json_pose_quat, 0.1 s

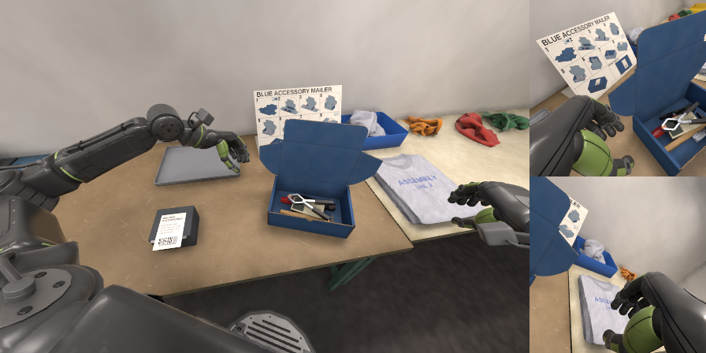R 436 -307 250, 41 0 -91, 91 0 41, 29, tips 15 25 124, 21 69 125, 4 69 125, -12 69 121, -27 71 109. L 462 218 218, -7 -50 -87, -99 13 0, 35, tips 15 -22 124, 21 -72 126, 4 -72 125, -13 -72 121, -27 -75 109. Base. Head 18 46. Camera 97 23 585, 66 21 -72, 31 -95 0
{"right": {"position": [0.436, -0.307, 0.250], "rotation": [0.149, 0.692, 0.690, 0.148], "gripper": 0.029, "thumb": [0.015, 0.025, 0.124], "index": [0.021, 0.069, 0.125], "middle": [0.004, 0.069, 0.125], "ring": [-0.012, 0.069, 0.121], "little": [-0.027, 0.071, 0.109]}, "left": {"position": [0.462, 0.218, 0.218], "rotation": [0.196, 0.637, -0.726, 0.170], "gripper": 0.035, "thumb": [0.015, -0.022, 0.124], "index": [0.021, -0.072, 0.126], "middle": [0.004, -0.072, 0.125], "ring": [-0.013, -0.072, 0.121], "little": [-0.027, -0.075, 0.109]}, "base": [0.000, 0.000, 0.000], "head": [0.312, 0.805]}

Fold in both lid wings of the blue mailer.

{"right": {"position": [0.437, -0.308, 0.249], "rotation": [0.148, 0.692, 0.691, 0.148], "gripper": 0.030, "ring": [-0.012, 0.070, 0.122]}, "left": {"position": [0.463, 0.216, 0.217], "rotation": [0.196, 0.637, -0.726, 0.169], "thumb": [0.015, -0.021, 0.124], "index": [0.021, -0.071, 0.126]}, "base": [0.009, -0.041, 0.063]}
